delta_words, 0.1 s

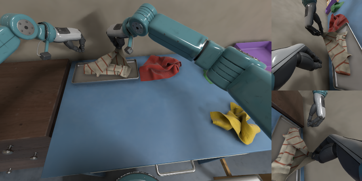R -82 351 500, -5 94 35, -85 -22 49, 0, tips 15 39 124, 18 48 125, 4 48 126. L -249 357 484, -2 94 35, -78 20 -59, 0, tips 14 -42 125, 22 -51 126, 5 -50 125. Base. Head -6 54. Camera 1262, 0 81 58, 100 0 0

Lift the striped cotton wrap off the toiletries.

R away 1 tipaway 0t502517493i501488495m501493496 L left 1 up 3 away 4 ccw 1t501496499i500502500m500501500
